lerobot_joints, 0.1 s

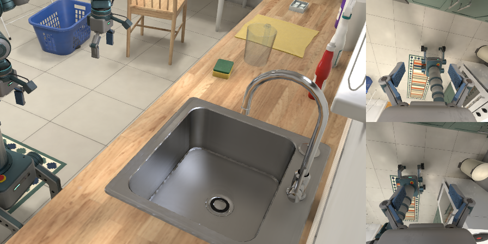R joints 118 59 -95 114 -74 98 -124, 442 -280 268, 0 0 -100, 0 -100 0, 96. L joints 116 32 -92 90 107 -97 59, 530 121 298, 0 0 -100, 0 -100 0, 96. Torso joints 276. Base. Camera 1151 -1020 999, -21 76 -61, 94 32 8
{"right_j1.pos": 118.4, "right_j2.pos": 58.6, "right_j3.pos": -95.1, "right_j4.pos": 113.9, "right_j5.pos": -74.2, "right_j6.pos": 98.4, "right_j7.pos": -124.0, "right_grip.pos": 100, "left_j1.pos": 115.7, "left_j2.pos": 31.6, "left_j3.pos": -92.4, "left_j4.pos": 89.8, "left_j5.pos": 106.7, "left_j6.pos": -97.4, "left_j7.pos": 59.1, "left_grip.pos": 100, "t1.pos": 276.4, "forward.pos": 0.0, "left.pos": 0.0, "turn_left.pos": 0.0}

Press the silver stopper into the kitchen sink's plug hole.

{"right_j1.pos": 118.4, "right_j2.pos": 58.5, "right_j3.pos": -95.1, "right_j4.pos": 113.8, "right_j5.pos": -74.3, "right_j6.pos": 98.4, "right_j7.pos": -124.2, "right_grip.pos": 100, "left_j1.pos": 115.6, "left_j2.pos": 31.5, "left_j3.pos": -92.4, "left_j4.pos": 89.6, "left_j5.pos": 106.6, "left_j6.pos": -97.4, "left_j7.pos": 59.0, "left_grip.pos": 100, "t1.pos": 276.5, "forward.pos": 15.5, "left.pos": 26.0, "turn_left.pos": -4.5}
